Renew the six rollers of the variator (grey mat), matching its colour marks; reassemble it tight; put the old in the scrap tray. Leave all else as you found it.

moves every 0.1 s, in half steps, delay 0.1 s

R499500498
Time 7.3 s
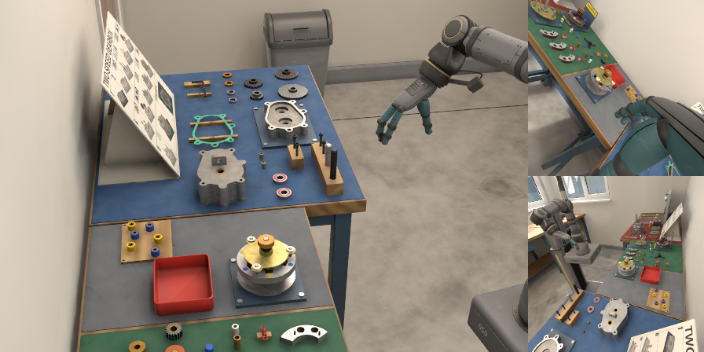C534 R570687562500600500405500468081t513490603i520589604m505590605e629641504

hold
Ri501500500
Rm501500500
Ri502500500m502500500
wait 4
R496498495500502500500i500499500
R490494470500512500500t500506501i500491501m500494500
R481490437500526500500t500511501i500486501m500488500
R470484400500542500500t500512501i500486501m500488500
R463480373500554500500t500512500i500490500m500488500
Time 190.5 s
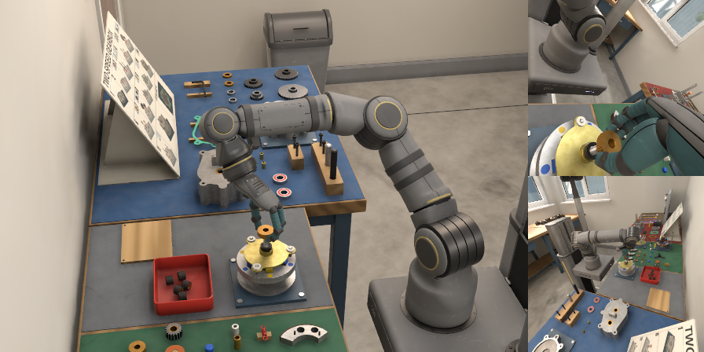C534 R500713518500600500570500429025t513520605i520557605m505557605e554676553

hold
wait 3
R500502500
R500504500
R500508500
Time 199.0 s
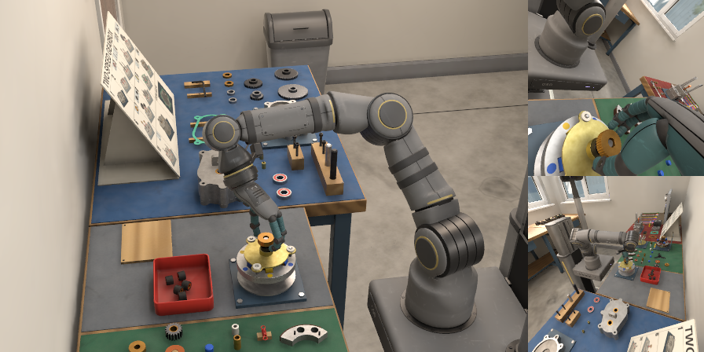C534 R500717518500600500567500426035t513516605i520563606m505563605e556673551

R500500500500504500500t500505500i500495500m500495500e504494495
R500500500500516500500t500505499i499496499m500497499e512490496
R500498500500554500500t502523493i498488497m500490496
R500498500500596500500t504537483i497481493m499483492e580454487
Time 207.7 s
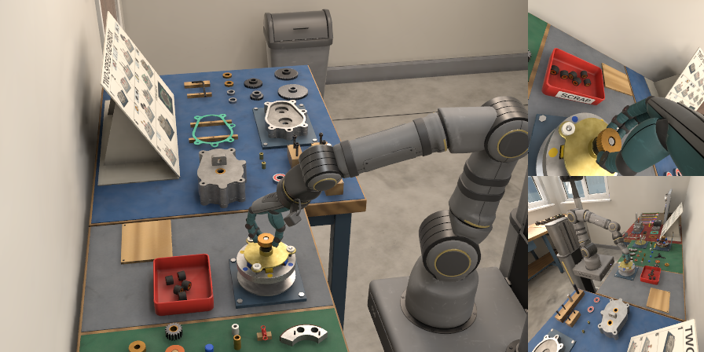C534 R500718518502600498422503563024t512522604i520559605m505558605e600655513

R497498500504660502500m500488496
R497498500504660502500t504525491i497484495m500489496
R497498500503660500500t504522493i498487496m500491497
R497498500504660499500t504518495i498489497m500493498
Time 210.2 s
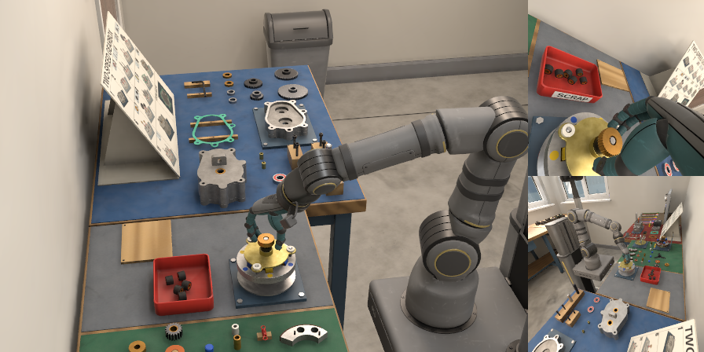C534 R501718518502600499409502542038t512514604i521564605m505565605e601655514

R495496504501344504500
R495500504501346504500
R495502504501344504500e444508599
R495502504500344503500
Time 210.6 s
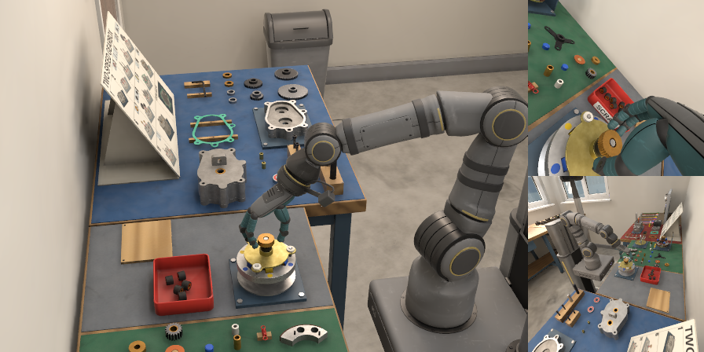C534 R501718518501600500407501463038t512514604i521564605m505565605e600657529

R495502504500346503500e395500546
R495500504500360503500
R497496502498374504500e398508526
R498496501500386503500
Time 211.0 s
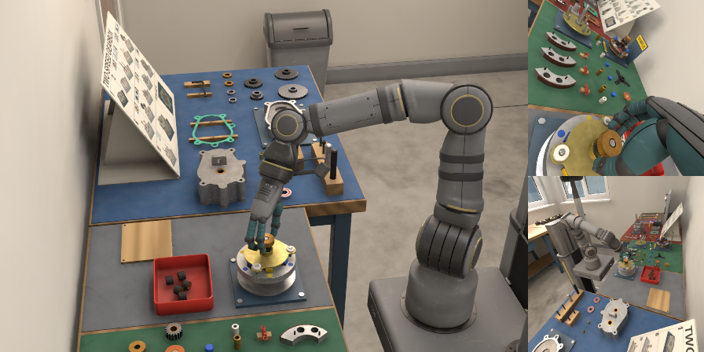C534 R500718518501600500459500409038t512514604i521564605m505565605e584657536

R500498500500380503500
R498504501502366499500
R497506500502354499500
R496508501503350498500
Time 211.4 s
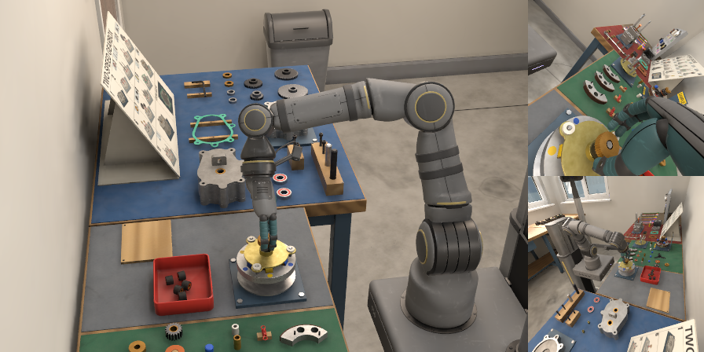C534 R500717518499600500517500401038t512514604i521564605m505565605e574662545

R497506500502382499500e399554515
R497504500500426497500
hold
hold
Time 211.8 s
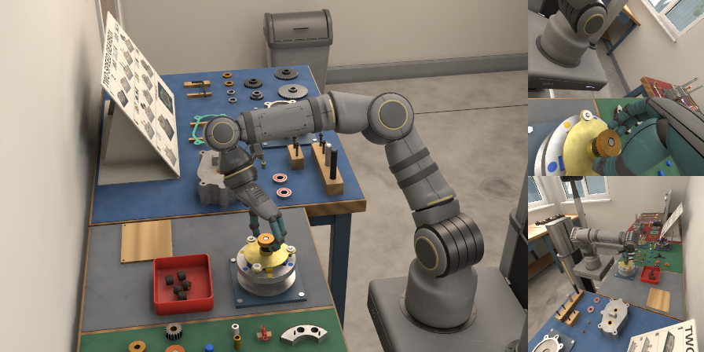C534 R500718518500600500570500429038t512514604i521564605m505565605e556672550

hold
hold
Rt500502500i499498500m500499500
R500500500501502502500t500506500i499495500m500495500
R500500500501506502500i500495500
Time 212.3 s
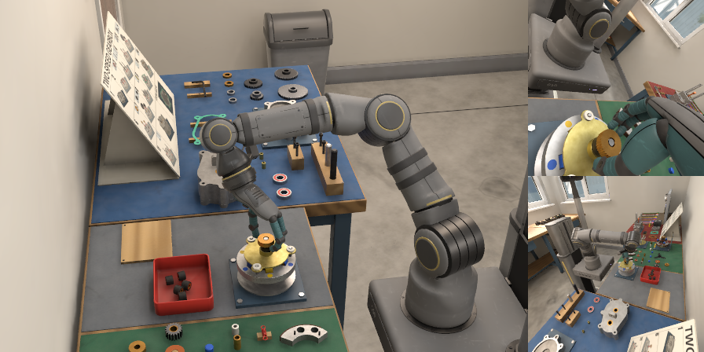C534 R500718518500600500571500430037t512514604i520564605m505565605e555672550

R500500500500516500500t500505500i500495500m500495500
R500498500500554500500t500501500i500499500m500498500
R500498500500598500500t502519495i499491498m500492498e580456490
R500498500500632500500t505537483i498482494m499484493
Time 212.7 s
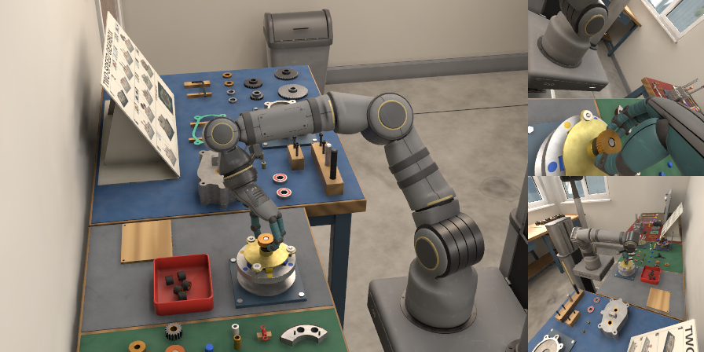C534 R500718518500600500561500420028t512519605i520559605m505559605e560670550

R502498499498648501500t507544474i497476490m499479489
R500498497498646501500t507539479i497480492m499482491
R499500498499638498500t506537482i497480493m500482492e613446418
R499502498499634498500t506531487i497484495m500485494e610472450
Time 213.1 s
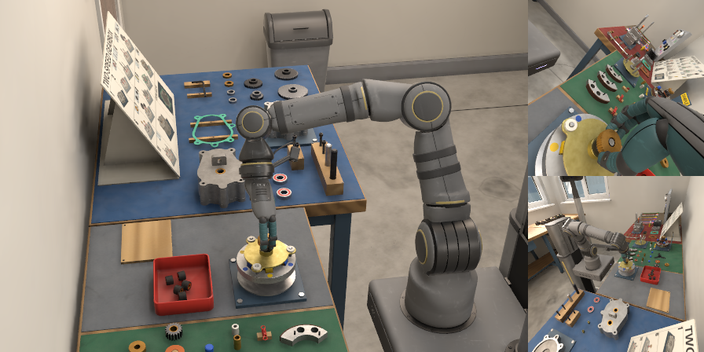C534 R500718518499600500500500400023t511522604i520557605m505558604e575661544

R499502498499640498500t505524491i498487496m500489496
R500500500498648501500t505517495i498492498m499493498
R500500500500654503500t504512497i499494499m499495499
R500500500500656503500t504509498i499495499m500496499
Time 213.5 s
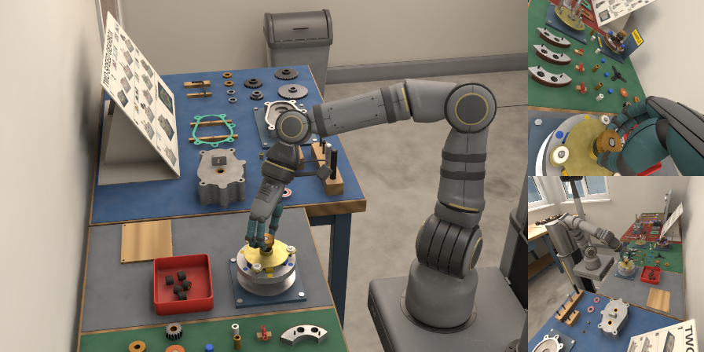C534 R500718518501600501432501427024t511521604i520557605m505558605e592657536

R499500498500654503500t504507499i499495499m500497499
R497500500500652503500m500496499
R497502500500654503500t503511497i499493498m500494498
R497502500501656502500t503517495i498490497m500491497e464490422
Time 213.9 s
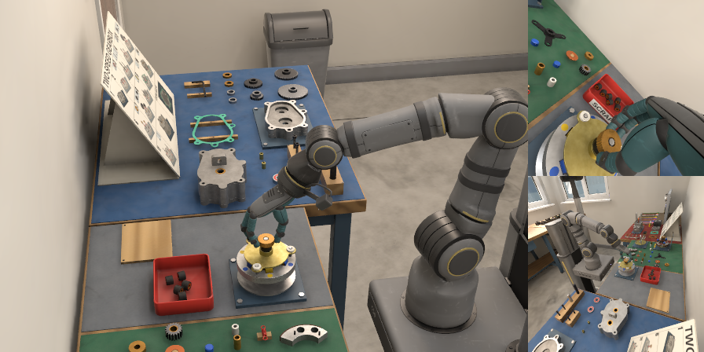C534 R500718518501600500400501500026t512521604i520559605m505559605e603656522

R497500500501658502500t504520494i498488497m500490497
R497500500502660503500t504524492i498486496m499488496
R498498501502660503500t504526490i498484495m499486495
R498498501504662502500m500487495
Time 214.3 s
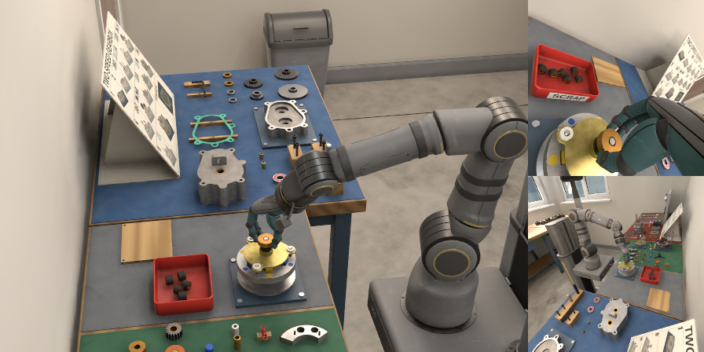C534 R500718518501600499440502580024t512522604i520558605m505558605e591654511

R498498501503660500500t504525491i498485496m500488496
R498498501503660500500t504523492i498486496m500489496
R498500501502660499500t504521493i498488497m500490497
R498500501503642498500t503517495i498490498m500492498
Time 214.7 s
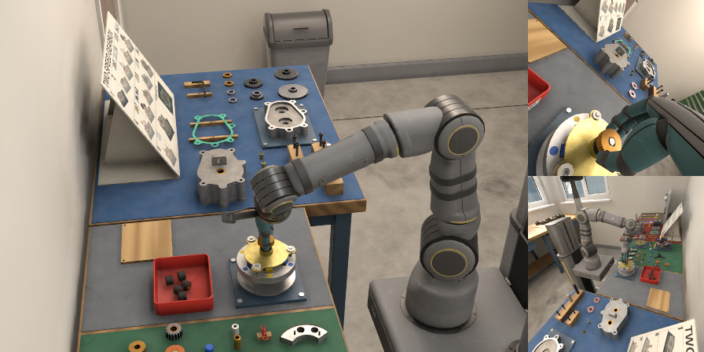C534 R500718518499600499510502599024t512522604i520558605m505558605e574655513

R498500501502598496500t503514496i498492498m500494498
R500498503502554496500t502512497i499493498m500495498
R501498502t502510498i499494499m500496499
Rt502511498i499493499m500495499
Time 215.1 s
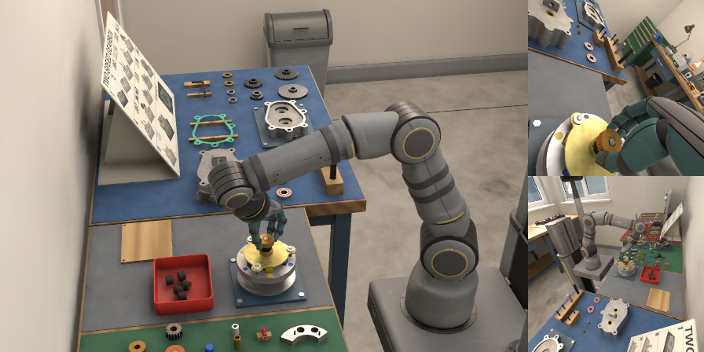C534 R500718518499600500566501575025t513521604i520558605m505558605e559659516

Rt503517495i499491498m500493498
Rt503518495
Rt502511498i499494499m500496499
R498500501500494500500t500502500i499499500m500499500
R498500501500474500500t500499500i500501500m500501500
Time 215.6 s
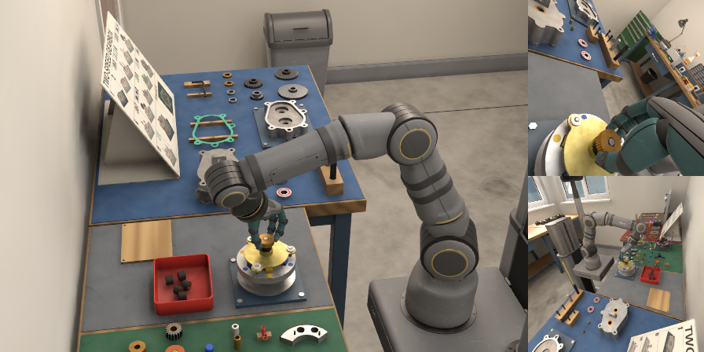C534 R500718518500600500568500574025t513520605i520558606m505558605e559659516

R498500501500432500500t500498500i500502500m500502500
R500500500500390500500t500498500i500502500m500503500
R500500500500362500500t500497500i500503500m500503500
R500498500501348502500t500495500i500505500m500505500
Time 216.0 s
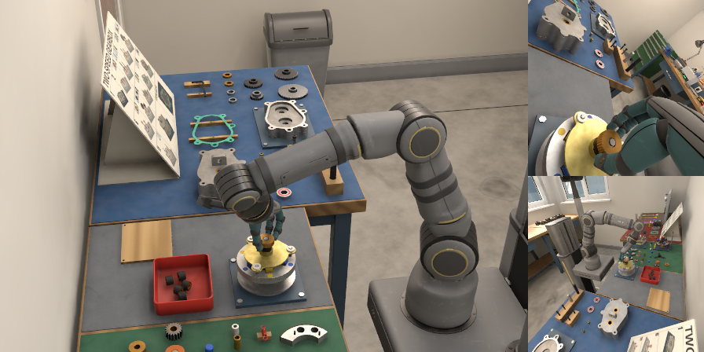C534 R500718518500600499546501589030t513518605i520560606m505560605e564657515

R500498500503344500500t500496500m500503500
R501498502503342500500
R501498502503342500500
R501498502503342500500
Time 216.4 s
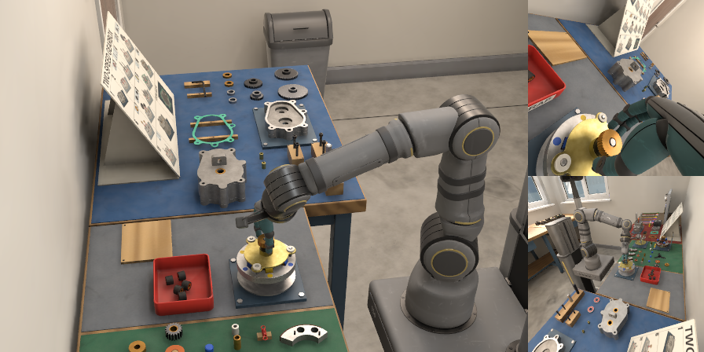C534 R500718518500600499457501590038t513514605i520565606m505564605e591654511

R498498501501340502500
R498496501500342503500
R497496502501344504500i500499500e529510596
R495496504501346504500
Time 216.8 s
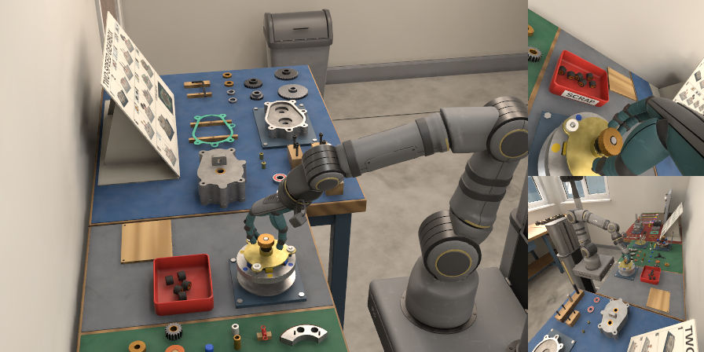C534 R501718518502600499404502528038t513514605i520565606m505564605e603656518

R495500504501344504500
R495502504501344502500t500501500
R495504504500344503500
R495504504500348503500e391500538
